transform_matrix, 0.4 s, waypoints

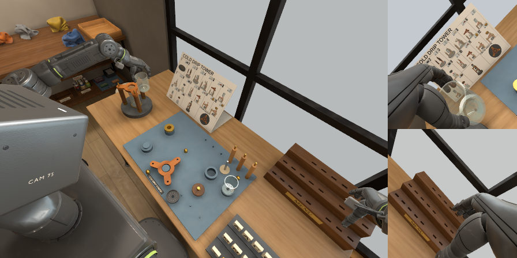R 519 -441 335, 0 0 -100, 100 0 0, 81, tips 13 -10 103, 18 89 104, 3 90 105, -11 90 102, -24 88 86. L 522 432 303, 0 0 -100, -97 24 0, 51, tips 12 -8 104, 20 -72 105, 5 -72 105, -9 -35 47, -18 -35 43. Base. Camera 141 -205 820, 48 39 -78, 66 -75 3
right matrix: 0.001 1.000 -0.002 0.519 1.000 -0.001 -0.001 -0.441 -0.001 -0.002 -1.000 0.335; gripper: 0.081; thumb: 0.013 -0.010 0.103; index: 0.018 0.089 0.104; middle: 0.003 0.090 0.105; ring: -0.011 0.090 0.102; little: -0.024 0.088 0.086
left matrix: -0.238 -0.971 -0.004 0.522 -0.971 0.238 -0.003 0.432 0.004 0.003 -1.000 0.303; gripper: 0.051; thumb: 0.012 -0.008 0.104; index: 0.020 -0.072 0.105; middle: 0.005 -0.072 0.105; ring: -0.009 -0.035 0.047; little: -0.018 -0.035 0.043
base: 0.000 0.000 0.000

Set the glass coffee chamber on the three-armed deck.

right matrix: 0.000 1.000 -0.003 0.519 1.000 0.000 0.000 -0.441 0.000 -0.003 -1.000 0.335
left matrix: -0.013 -1.000 -0.003 0.533 -1.000 0.013 0.006 0.564 -0.006 0.003 -1.000 0.281; gripper: 0.036; thumb: 0.014 -0.030 0.101; index: 0.019 -0.062 0.105; middle: 0.005 -0.062 0.103; little: -0.018 -0.036 0.043
